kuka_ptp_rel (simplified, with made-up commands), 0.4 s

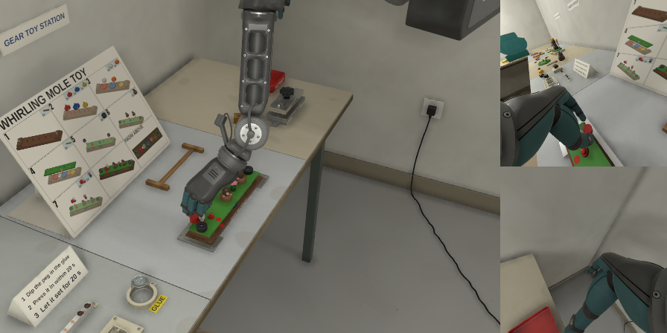R joints 81 17 -91 91 -125 87 -57, 560 25 199, -1 32 -95, 74 -64 -23, 72, tips 15 -12 123, 16 105 124, 6 44 75, -10 40 66. L joints -50 123 -55 98 148 32 66, 180 775 64, 30 -2 -95, 0 -100 2, 15, tips 15 -25 124, 15 -68 125, 6 -43 74, -10 -40 66. Torso joints 388. Base. Camera -514 1403 862, 52 -61 -59, -75 -66 1

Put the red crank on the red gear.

R: PTP_REL {A1 -0.01, A2 0.02, A3 -0.01, A4 0.07, A5 0.00, A6 0.02, A7 0.05}
R: GRIP(71.9)
L: PTP_REL {A1 0.52, A2 -0.91, A3 -0.34, A4 -0.35, A5 -1.45, A6 0.90, A7 0.43}
L: GRIP(15.6)
